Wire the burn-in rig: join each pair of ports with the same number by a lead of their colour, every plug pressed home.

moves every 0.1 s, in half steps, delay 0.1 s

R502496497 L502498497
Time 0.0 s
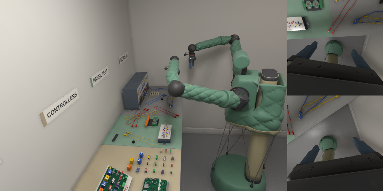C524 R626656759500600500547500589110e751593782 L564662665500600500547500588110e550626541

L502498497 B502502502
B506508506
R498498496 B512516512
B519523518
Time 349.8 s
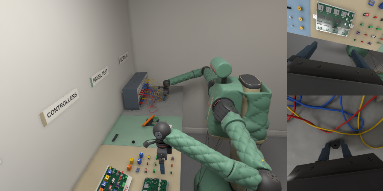C524 R542749757483598504520500598034e674676779 L514690434500600500520500598110e621685391

R504440498
R508424496
R517412492
R528412487
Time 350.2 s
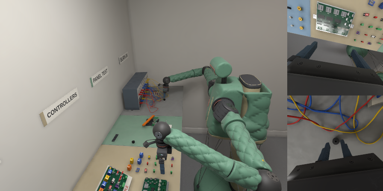C524 R543736756483598504520500598034e677675778 L514690434500600500520500598110e621685391

R541408482
R550410476
R556412475e533508494 Le496496502
R555410472
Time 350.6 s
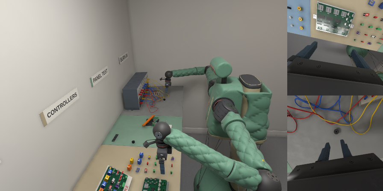C524 R552717752483598504520500598034e685675777 L514690434500600500520500598110e621685391

R559404470
R560412473
R546432478
R536444483
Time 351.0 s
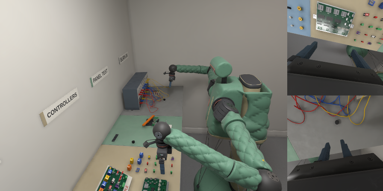C524 R563699746482598504520500598034e691676775 L514690434500600500520500598110e621685391

R524462490
R517476492
R509490497
hold
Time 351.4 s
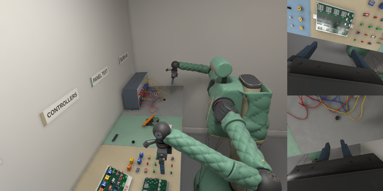C524 R567692744483598504520500598034e692676775 L514690434500600500520500598110e621685391

hold
R502498501
hold
hold
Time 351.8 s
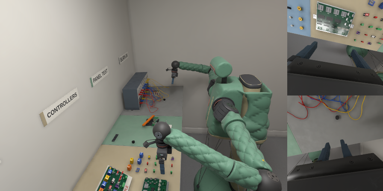C524 R568692744483598504520500598034e692676775 L514690434500600500520500598110e621685391

hold
hold
hold
hold
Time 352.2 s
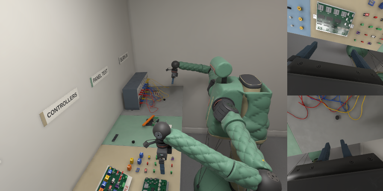C524 R568692744483598504520500598034e692676775 L514690434500600500520500598110e621685391

done
